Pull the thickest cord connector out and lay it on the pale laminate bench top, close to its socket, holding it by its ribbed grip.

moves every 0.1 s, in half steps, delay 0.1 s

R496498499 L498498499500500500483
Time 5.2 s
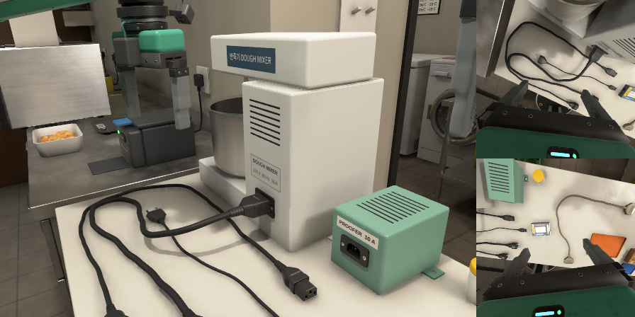C521 R546514299500600501576500435110e540473206 L465529382500600500576500435110e373486391

L506502496503502497500
L516510491505506493479
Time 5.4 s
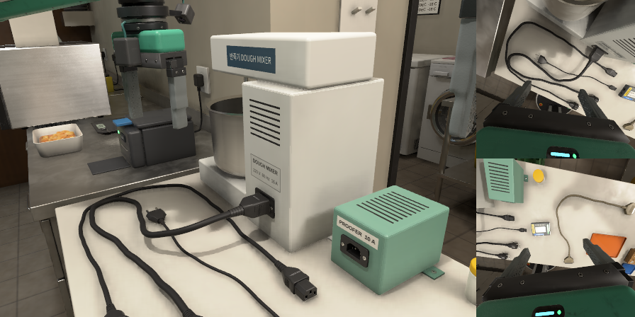C521 R546514298500600501576500435110e540473206 L466529382500600501576500435093e373486391

L531520484509510486500
L546528479515516482484
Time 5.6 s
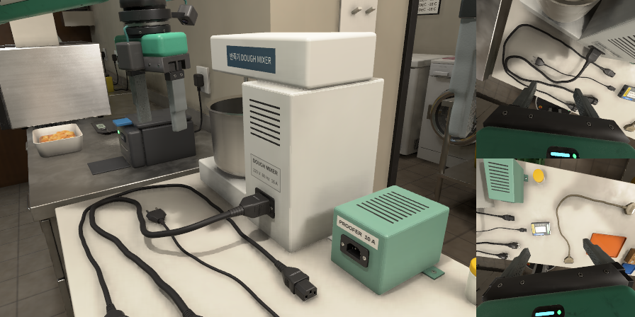C521 R546514298500600501576500435110e540473206 L468531381504600503574499433077e374487391

L556534476518518479500
L558538475519518477500
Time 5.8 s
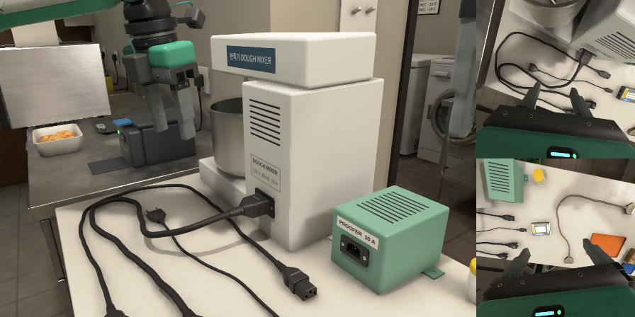C521 R546514298500600501576500435110e540473206 L474534379511599509570499428061e376488391

L558540476519520477500
L559542479519520477500e522522493
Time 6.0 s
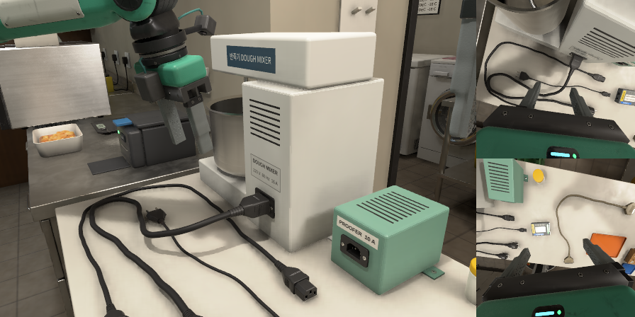C521 R546514298500600501576500435110e540473206 L481538376520597515565498424061e378491390

L557544485517518476500
L555546490518518475500
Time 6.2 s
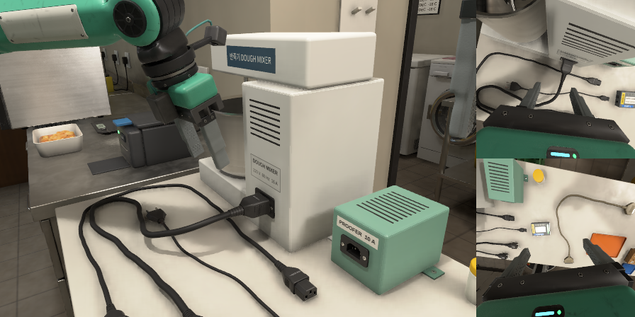C521 R546514298500600501576500435110e540474206 L487543374529594519559499419061e381493389

L544546497516516478500
L531542503512512485500
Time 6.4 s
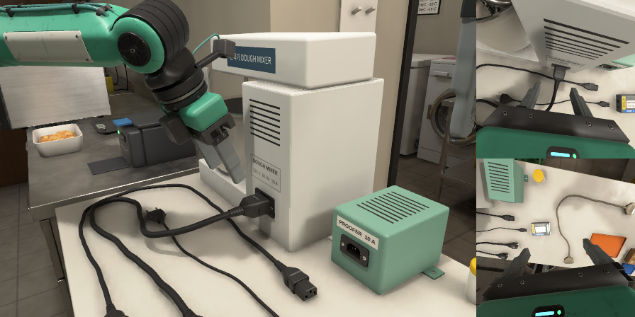C521 R546514298500600501576500435110e540474206 L493549373538590523553499415061e383496389

L519530505505506491500
L509518505
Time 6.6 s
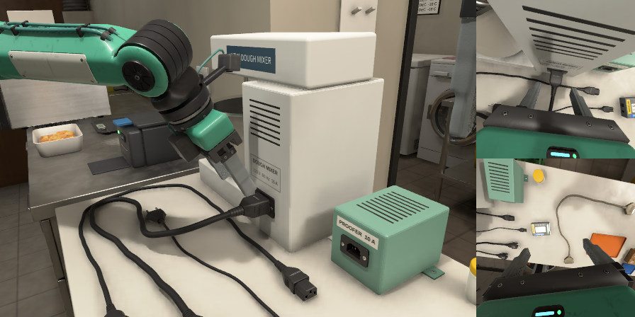C521 R546514298500600501576500435110e540474206 L496553374543587525550500413061e384500388

L501506503
hold
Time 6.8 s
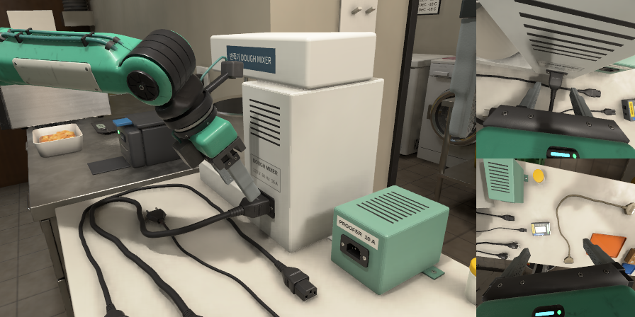C521 R546514298500600501576500435110e540474206 L497554375543587525550500413061e384501388

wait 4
L494496500
hold
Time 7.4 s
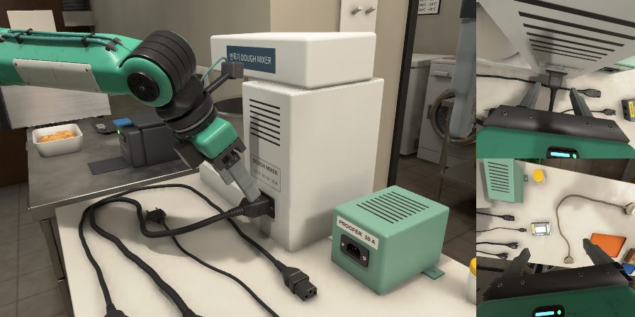C521 R546514298500600501576500435110e540474206 L497554374543587525550500413061e384502388

hold
hold
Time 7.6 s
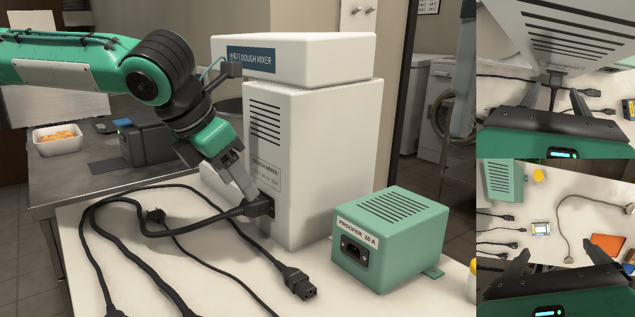C521 R546514298500600501576500435110e540474206 L497554375543587525550500413061e384501388

L504512501
L509528505
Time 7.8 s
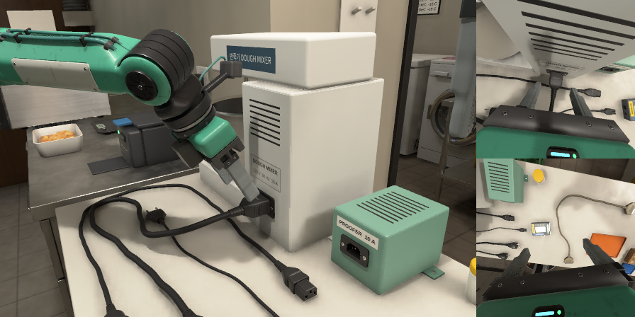C521 R546514298500600501576500435110e540474206 L497554375543587525550500413061e384501388

L512538509e518514492
L514536509e514514492
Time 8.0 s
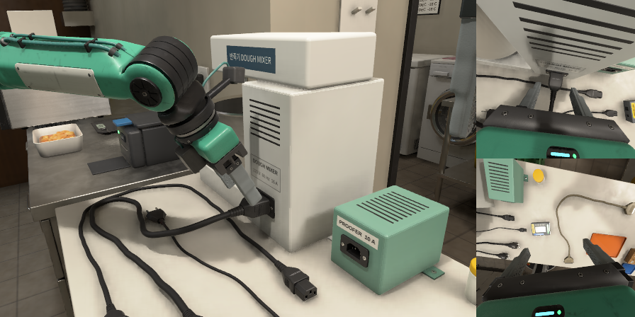C521 R546514298500600501576500435110e540474206 L498557375543587525550500413061e385503388

L511528506
L507522505
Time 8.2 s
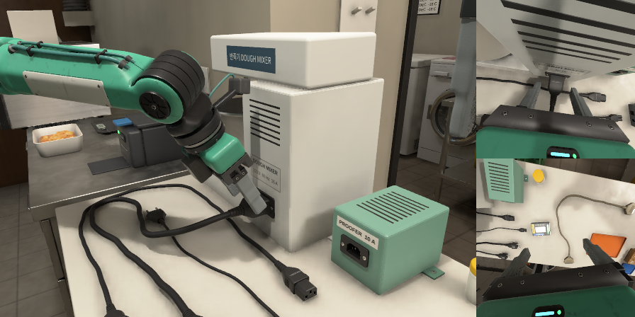C521 R546514298500600501576500435110e540473206 L500561376543587525550500413061e386504387

L503508503
L499502502
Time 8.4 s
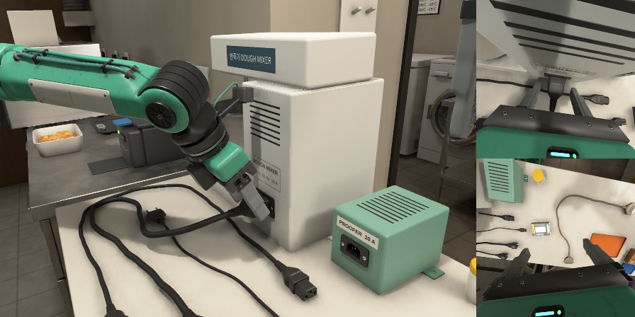C521 R546514298500600501576500435110e540473206 L501564377543587525550500413061e387506386

hold
L496498499500500500460
L496498499500500500460
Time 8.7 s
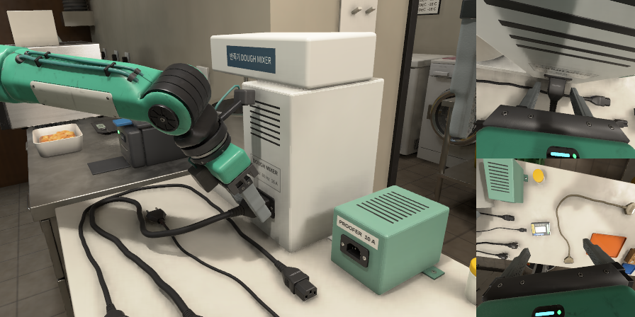C521 R546514298500600501576500435110e540473206 L501565377543587525550500413061e387506386

L498498499500500500460
hold
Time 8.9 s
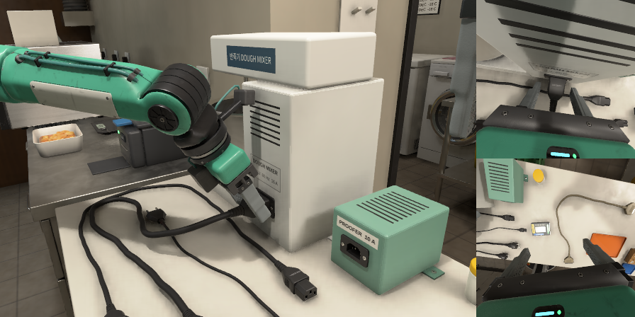C521 R546514298500600501576500435110e540473206 L501565377543587525550500413059e387506386

L498498499500500500460
L496498499501500498490
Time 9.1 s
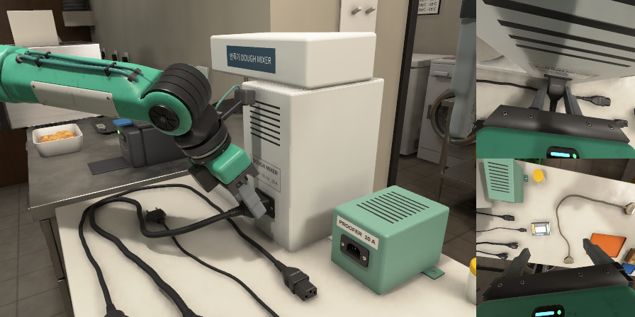C521 R546514298500600501576500435110e540473206 L501565377543587525550500413034e388506386

L496498499501500498490
L496496499500500500490
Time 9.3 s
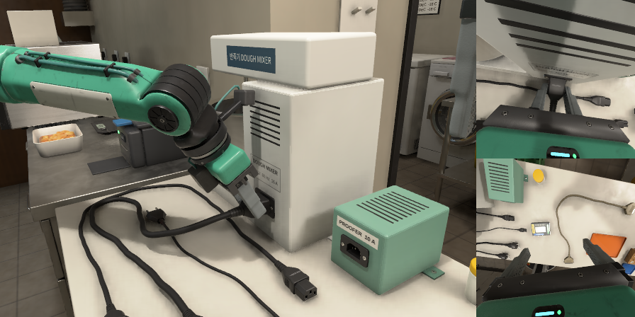C521 R546514298500600501576500435110e540473206 L501565377544586525550500413033e387506386

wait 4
L492496497
L488496493
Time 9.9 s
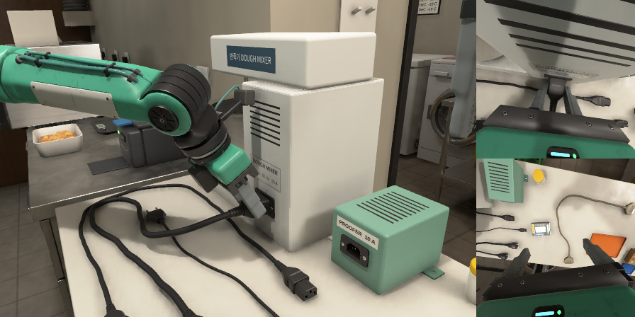C521 R546514298500600501576500435110e540473206 L501565377543587525550500413033e387506386

L484496492
L481496489
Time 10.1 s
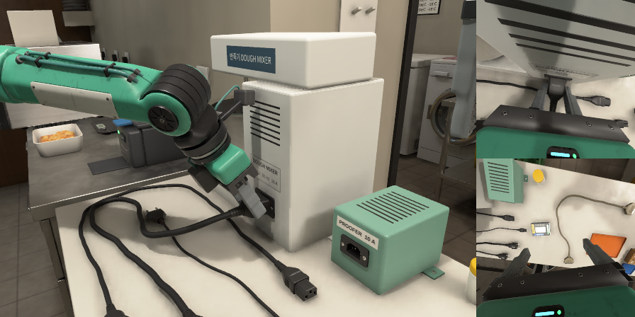C521 R547515299500600501576500435110e540473206 L501565377543587525550500413033e387506386

L477496487
R492494497 L476496485
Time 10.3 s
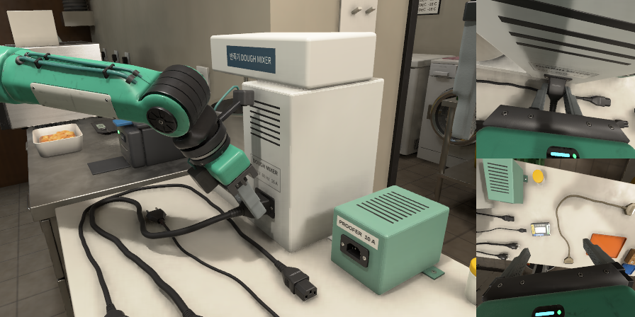C521 R547515299500600501576500435110e540473206 L501565377544586525550500413033e386506387

L472496483
L470496483
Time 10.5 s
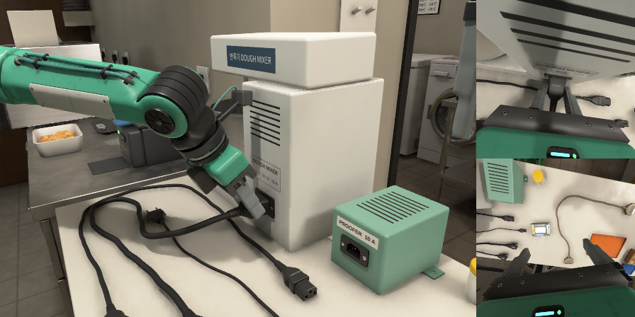C521 R547515299500600501576500435110e540473206 L501565377544586526550500413033e386506387

L466496481
L470496483
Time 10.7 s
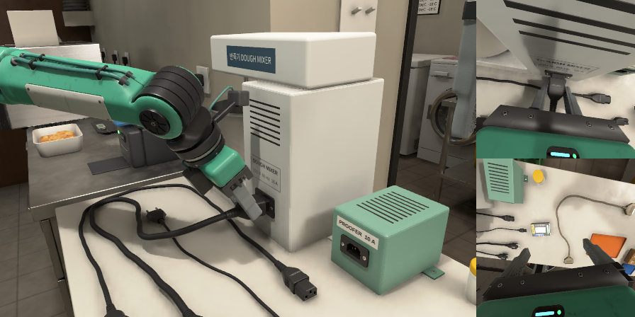C521 R547514299500600501576500435110e540473206 L499565376544586526550500413033e385506387

L474498488
L478502490
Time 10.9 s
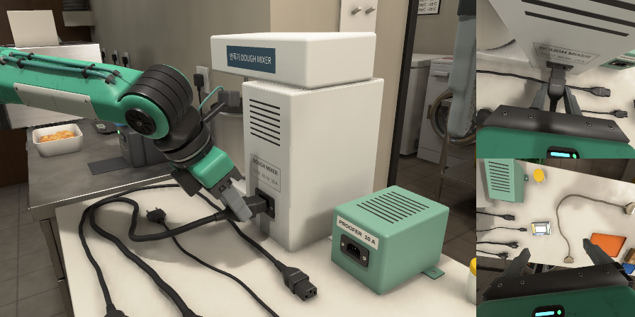C521 R546514298500600501576500435110e540473206 L495564373544586525550500413033e383506388

L485500494
L492498497
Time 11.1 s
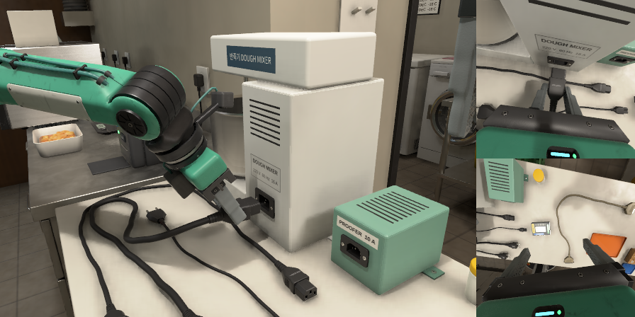C521 R546514298500600501576500435110e540473206 L493564372543587525550500413033e381507388

hold
hold
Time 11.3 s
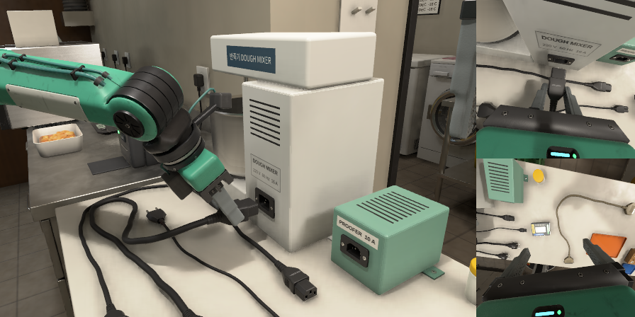C521 R546514299500600501576500435110e540473206 L493564372543587525550500413033e381507389

L493504489500504500500
L489512477500508500500
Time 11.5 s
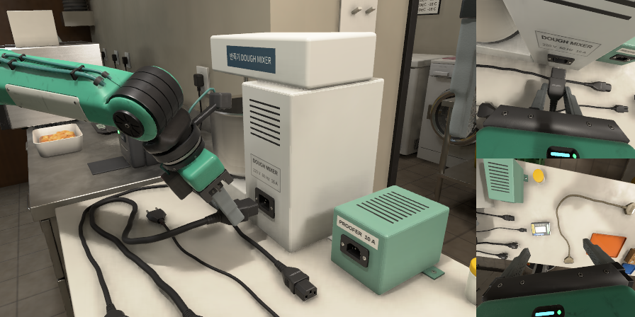C521 R546514298500600501576500435110e540473206 L493564372543587525550500413033e381507389

L485528467500514500500e496510501
L483538464500518500500
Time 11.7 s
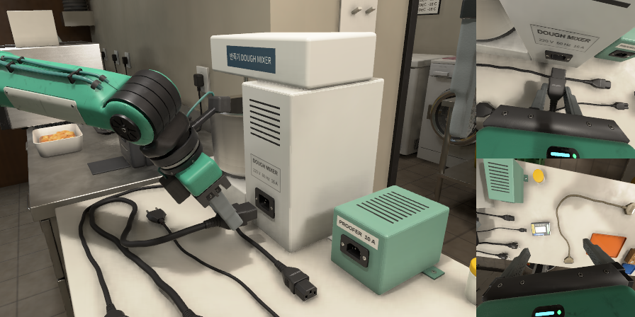C521 R546514298500600501576500435110e540473206 L492566370544587524548500412033e381508389

L488540474500514500500
L492534486500510500500
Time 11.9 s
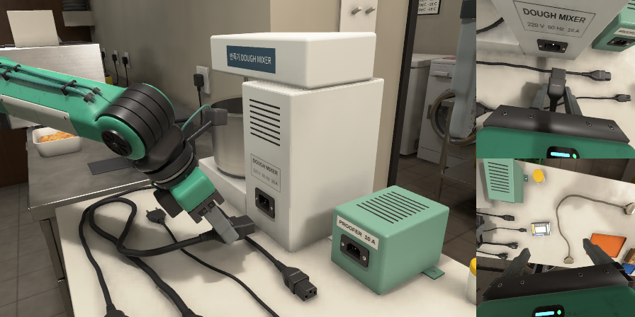C521 R546514298500600501576500435110e540474206 L491570366545587521542500409033e380509389

L495526496
L496516499
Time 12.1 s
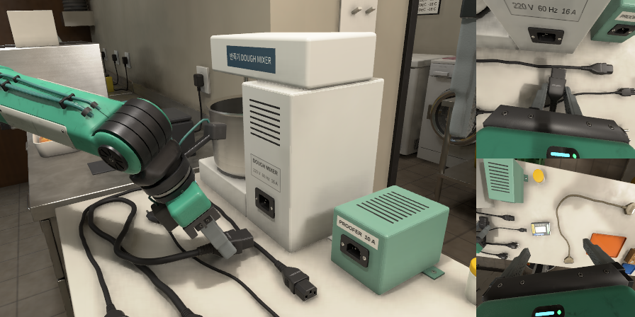C521 R546514298500600501576500435110e540474206 L490574364546587519538500408033e380511389

L498508499
hold
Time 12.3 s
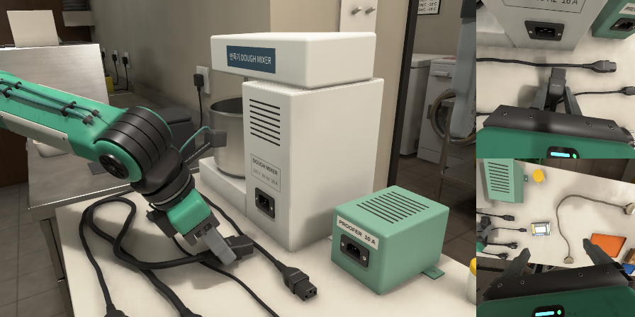C521 R546514298500600501576500435110e540474206 L490576364546587519538500407033e380512388

hold
hold
L496500501501500498522
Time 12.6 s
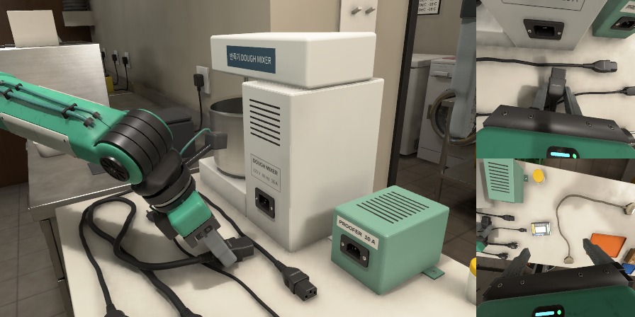C521 R546514298500600501576500435110e540474206 L490577364546587519538500407033e380513388

hold
hold
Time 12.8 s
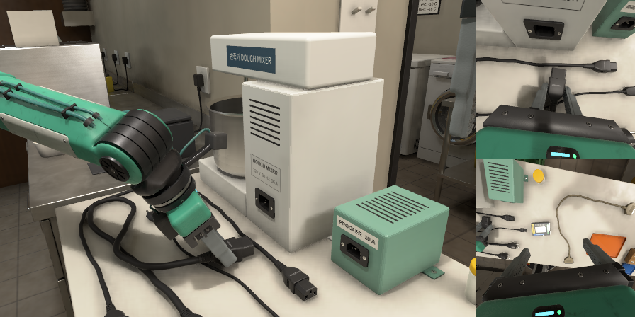C521 R546514298500600501576500435110e540474206 L490577364546587519538500407033e380513388

hold
hold
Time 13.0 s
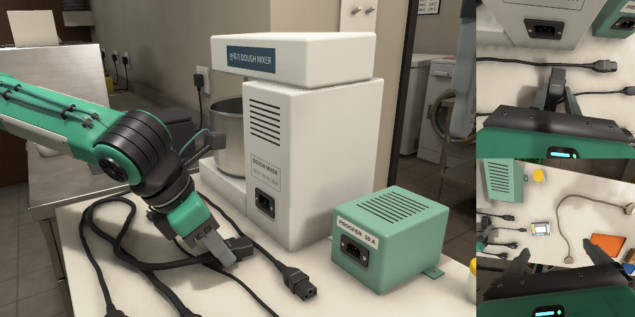C521 R546514298500600501576500435110e540474206 L490577364546587519538500407033e379513388

hold
hold
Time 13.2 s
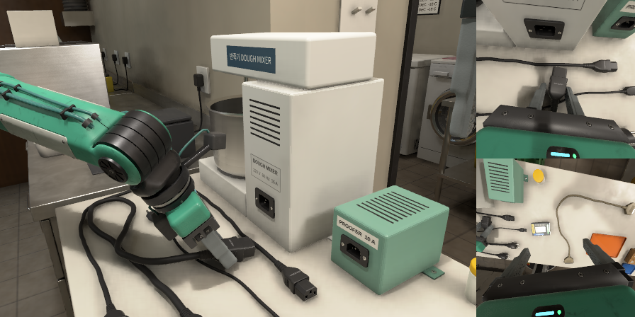C521 R546514298500600501576500435110e540474206 L490577364546587519538500407050e379513388

L498496499
L498488499
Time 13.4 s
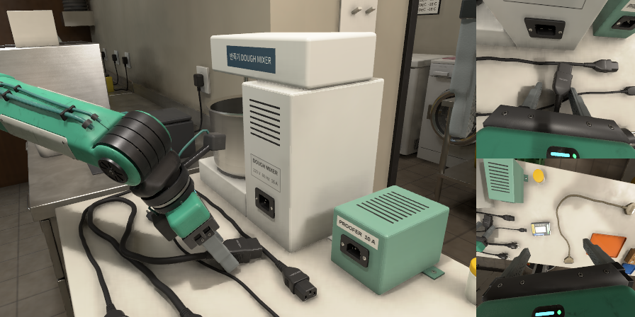C521 R546514299500600501576500435110e540474206 L490577364546587519538500407055e379513388

L498474499
L498450499
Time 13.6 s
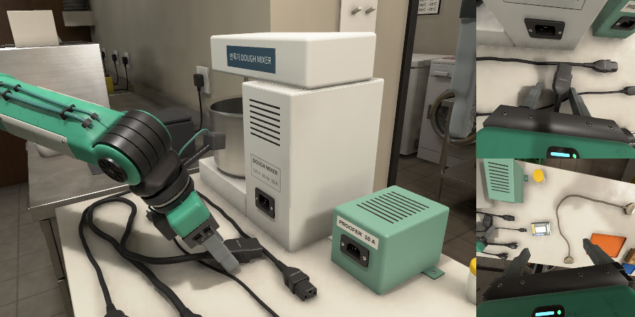C521 R546514298500600501576500435110e540474206 L490576364546586519538500407055e379513388

L496424499e500458506
L492408497e497446508
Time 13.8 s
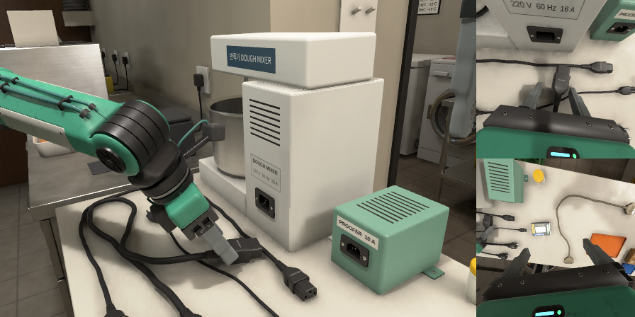C521 R546514298500600501576500435110e540474206 L490572364546587519538500407055e379511389

L489408496
L489420494
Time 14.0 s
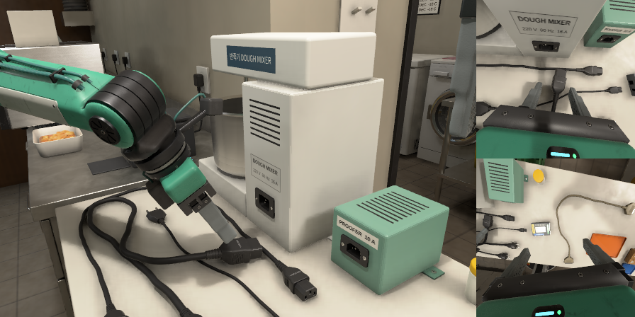C521 R546514298500600501576500435110e540473206 L490562364547586519538500407055e378505390

L491442495
L492468497
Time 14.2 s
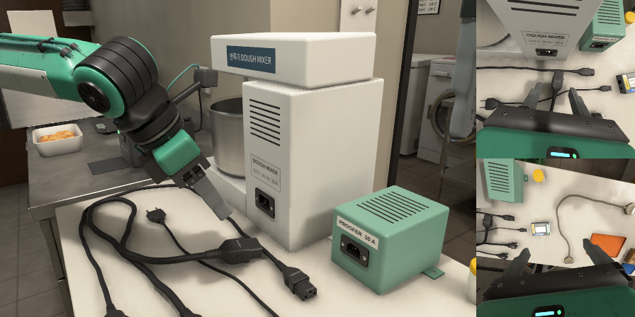C521 R546514298500600501576500435110e540473206 L489553363547586519538500407055e378500390

L496486499
hold
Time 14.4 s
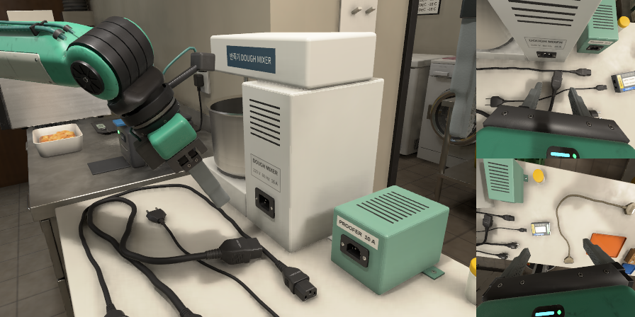C521 R546514298500600501576500435110e540473206 L488550363547586519538500407055e377499391

hold
hold
